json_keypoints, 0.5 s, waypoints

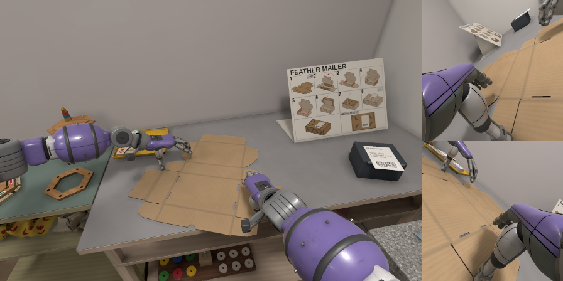R 582 -214 32, 32 14 -94, 78 53 34, 96, tips 17 -13 123, 21 106 124, 4 106 125, -13 107 122. L 682 103 30, 23 -21 -95, -67 67 -31, 96, tips 18 12 122, 21 -106 124, 4 -106 125, -13 -107 122. Base. Camera 146 -297 558, 75 34 -57, 37 -93 -7
{"right": {"points": [543.9, -230.6, 144.4, 536.9, -245.0, 12.1, 627.1, -183.6, 51.6], "thumb": [16.9, -12.6, 123.0], "index": [21.1, 105.7, 124.2], "middle": [4.0, 106.4, 125.3], "ring": [-12.5, 106.8, 121.6]}, "left": {"points": [654.3, 127.7, 143.9, 643.1, 141.5, 11.8, 721.3, 63.9, 48.0], "thumb": [17.7, 11.7, 122.2], "index": [21.1, -105.7, 124.2], "middle": [4.0, -106.3, 125.3], "ring": [-12.5, -106.9, 121.6]}, "base": [0.0, 0.0, 0.000]}

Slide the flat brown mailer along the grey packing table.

{"right": {"points": [500.6, -184.3, 141.0, 485.6, -203.2, 9.9, 563.4, -122.9, 40.8], "thumb": [20.4, -12.3, 122.9], "index": [21.1, 105.6, 124.3], "middle": [3.9, 106.3, 125.3], "ring": [-12.6, 106.7, 121.6]}, "left": {"points": [644.0, 155.1, 139.8, 627.8, 174.8, 9.0, 701.4, 90.2, 38.5], "thumb": [13.6, 10.4, 121.3], "middle": [4.0, -106.2, 125.3]}}
